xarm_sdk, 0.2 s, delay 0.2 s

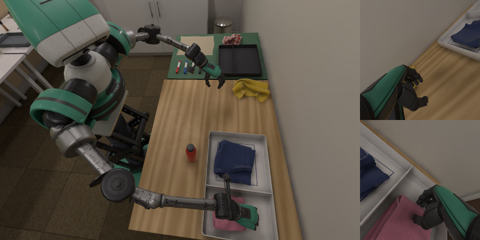R 682 -368 34, -3 0 -100, 100 0 -3, 28, tips 16 24 124, 21 67 125, 4 67 126, -13 67 122, -27 69 109. L 534 233 152, 7 -2 -100, -98 17 -7, 39, tips 15 -20 124, 21 -74 125, 4 -74 126, -13 -75 122, -28 -77 109. Base. Camera 530 -493 876, -17 55 -82, 98 15 -10
right.set_servo_cartesian([682.3, -368.4, 34.2, -178.3, 0.1, 90.2])
right.set_gripper_position(247)
right.move_thumb(16.2, 24.2, 124.4)
right.move_index(21.1, 67.2, 125.3)
right.move_middle(3.9, 67.1, 125.6)
right.move_ring(-12.5, 67.3, 121.6)
right.move_little(-27.2, 69.4, 109.4)
left.set_servo_cartesian([533.5, 232.5, 151.6, -176.0, -0.3, -100.0])
left.set_gripper_position(346)
left.move_thumb(14.9, -19.7, 124.4)
left.move_index(21.2, -73.9, 125.4)
left.move_middle(3.6, -73.8, 125.6)
left.move_ring(-12.8, -75.0, 122.0)
left.move_little(-27.8, -76.8, 109.2)
base.move(0.0, 0.0, 0.0)

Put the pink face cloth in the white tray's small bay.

right.set_servo_cartesian([685.5, -368.5, 36.9, -179.4, 0.1, 90.2])
right.set_gripper_position(431)
right.move_thumb(16.3, 11.6, 123.4)
right.move_index(21.1, 76.1, 125.4)
right.move_middle(3.8, 76.5, 125.7)
right.move_ring(-12.2, 76.7, 121.6)
right.move_little(-27.1, 78.8, 109.4)
left.set_servo_cartesian([533.5, 232.7, 151.6, -176.0, -0.3, -100.0])
left.set_gripper_position(345)
left.move_thumb(15.0, -19.5, 124.4)
left.move_middle(3.6, -73.9, 125.6)
left.move_ring(-12.7, -75.1, 122.0)
left.move_little(-27.8, -77.0, 109.2)
base.move(0.0, 0.1, 0.0)
